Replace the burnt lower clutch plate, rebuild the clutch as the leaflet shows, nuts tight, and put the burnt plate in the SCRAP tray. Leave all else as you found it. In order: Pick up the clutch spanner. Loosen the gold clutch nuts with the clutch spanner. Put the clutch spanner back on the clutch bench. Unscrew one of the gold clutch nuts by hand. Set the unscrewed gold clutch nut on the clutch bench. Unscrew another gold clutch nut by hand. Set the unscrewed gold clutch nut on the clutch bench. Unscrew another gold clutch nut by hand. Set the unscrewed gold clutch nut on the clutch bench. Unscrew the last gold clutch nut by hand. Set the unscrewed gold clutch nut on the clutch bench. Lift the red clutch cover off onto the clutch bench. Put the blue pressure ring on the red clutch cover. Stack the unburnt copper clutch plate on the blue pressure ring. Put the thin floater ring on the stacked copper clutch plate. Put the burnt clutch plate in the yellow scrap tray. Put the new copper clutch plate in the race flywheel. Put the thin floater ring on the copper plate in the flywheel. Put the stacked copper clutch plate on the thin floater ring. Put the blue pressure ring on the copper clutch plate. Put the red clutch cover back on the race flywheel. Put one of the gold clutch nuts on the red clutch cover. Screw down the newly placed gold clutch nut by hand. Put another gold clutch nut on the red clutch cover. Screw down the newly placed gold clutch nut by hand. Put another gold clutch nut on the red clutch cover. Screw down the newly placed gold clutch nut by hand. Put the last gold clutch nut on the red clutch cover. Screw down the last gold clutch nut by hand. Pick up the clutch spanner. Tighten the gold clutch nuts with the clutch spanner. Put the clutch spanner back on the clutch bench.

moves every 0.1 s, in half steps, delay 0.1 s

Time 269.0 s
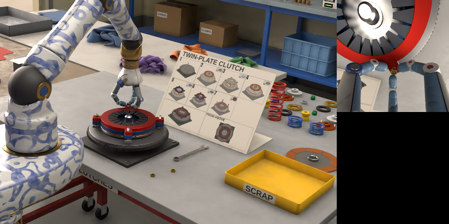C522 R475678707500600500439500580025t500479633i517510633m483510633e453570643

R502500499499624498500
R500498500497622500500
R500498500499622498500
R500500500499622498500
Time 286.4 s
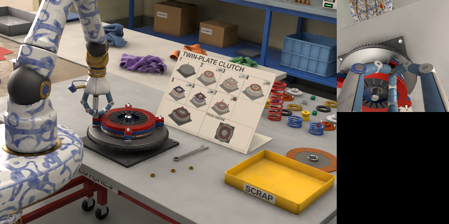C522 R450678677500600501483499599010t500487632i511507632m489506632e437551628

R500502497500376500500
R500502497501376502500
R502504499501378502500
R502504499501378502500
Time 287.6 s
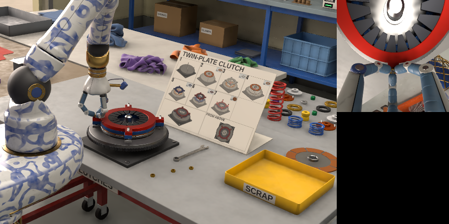C522 R450678677499600500470500405011t500487632i511507632m488506633e460557621

R499502498t500497500i503501500m498501500
Rt500495500i505503500m495503500
Ri505502500m495504499
R500500500t500497501m497503500
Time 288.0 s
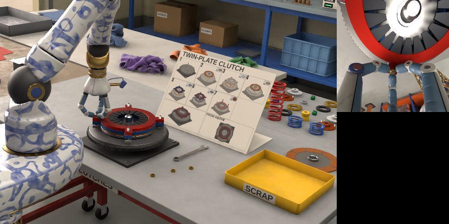C522 R450678677499600500482500402017t500483632i514508632m485507633e461558621

hold
hold
R500500500500550500500
R500500500499600498500
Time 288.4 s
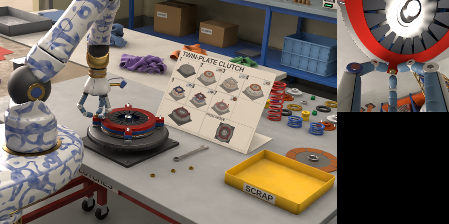C522 R450679677499600500482500402024t500480633i517510632m482510633e461558621

R500500500499622498500
R500498500499624498500
R500498500499622498500
R500500500497622500500
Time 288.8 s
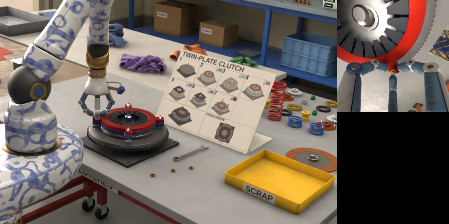C522 R450679677500600500417500444025t500480633i518510632m482510633e454555623

R500500500498622501500
R500500500500622500500
R499500498499624498500
R500498500499622498500
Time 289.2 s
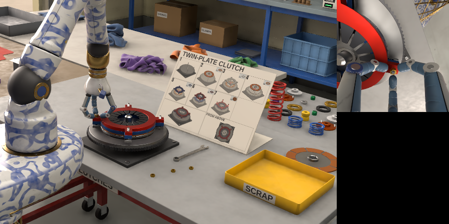C522 R450679677499600500405499530025t500480633i518510632m482510633e446553626

R500498500497622500500
R500500500497622500500
R500500500499624498500
R500500500499622498500
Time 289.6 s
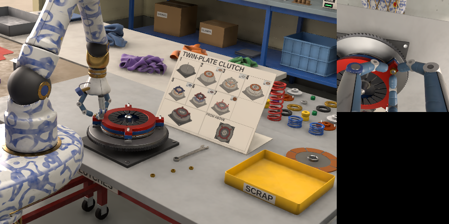C522 R450678677499600500464500593025t500480633i518510632m482510633e439552628

R500500500499622498500
R500500500499622498500
R500498500499622498500
R500498500499622498500
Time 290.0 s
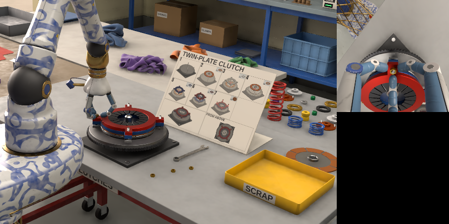C522 R450678677500600500550500586025t500480633i518510632m482510633e432551631

R500500500500622500500
R500500500499622498500
R502500499499622498500
R500500500499624498500
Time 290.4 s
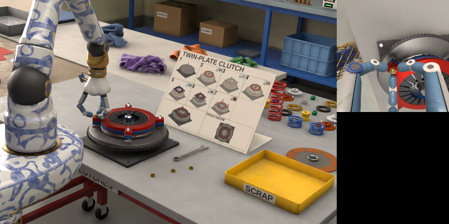C522 R450678677499600500599501515025t500480633i518510632m482510633e426552633

R500500500499622498500
R500500500499622498500t500503500i498499500m502499500
R500500500499622498500t500506500i496498500m504497500
R500500500499624498500m504497500
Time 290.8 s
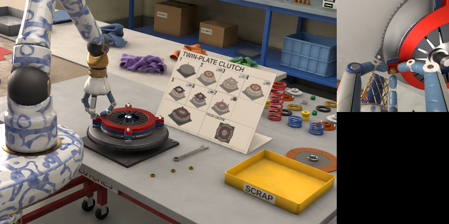C522 R450678677499600500573500432024t500480633i517510632m482510633e418553636

R500500500499622498500t500504500i496498500m504497500
R500500500499614498500t500504500i496498500m505498500e455516516
R500498500499572498500t500504500i496498500m505498500
R500500500499528498500t500499500i496498500m501500500
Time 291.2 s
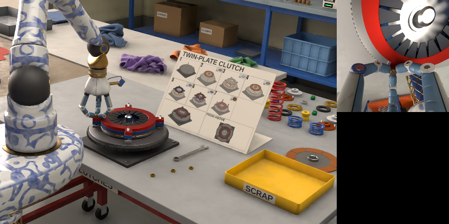C522 R450678677499600500494500400012t500486633i513507632m487507633e410556639

Rt500501499i499500500m501498499
Rt500503497i497498497m504497496
R500500500500490500500t500505497i496498496m506496495
R499500498501448502500m506496496
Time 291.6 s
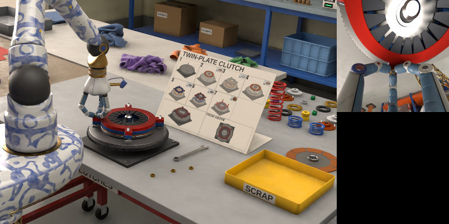C522 R450678677500600500482500402010t500487633i511506633m488507633e408557639

R499500498503404500500
R500498500503382500500i496497498
R500498500500378500500t500504497i496497497
R502500499500376500500t500505497i495496497m506497496
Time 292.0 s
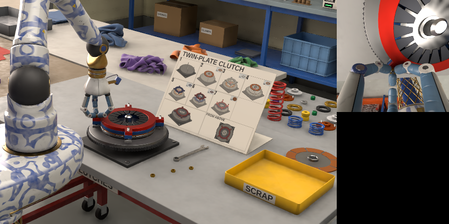C522 R450678677500600500538500407009t500488632i510506632m489506632e414555637

R500500500501376502500i495496496m507497496
R500498500501378502500
R502498499501378502500
R502500499501378502500
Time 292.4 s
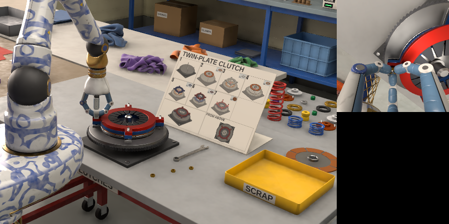C522 R450678677500600500596500472008t500488632i510506632m489506632e421552634

R502500499501376502500
R500500497501376502500
R499500498500378500500
R500500500500378500500
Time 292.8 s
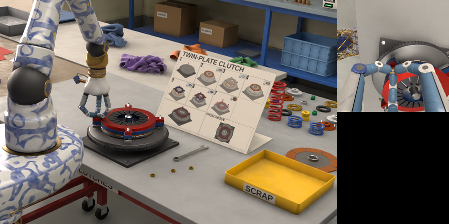C522 R450678677500600501581500558008t500488632i511506632m490506632e429551632

R500500500500378503500
R502500499500378503500
R502500499501378502500
R500500500501376502500
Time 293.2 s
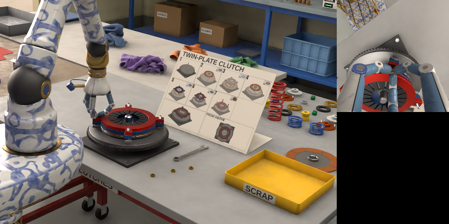C522 R450678677500600500506500600008t500488632i511506632m490506632e436551629

R502500499501378502500
R502500499500378500500
R500500497502376499500
R499500498501376502500
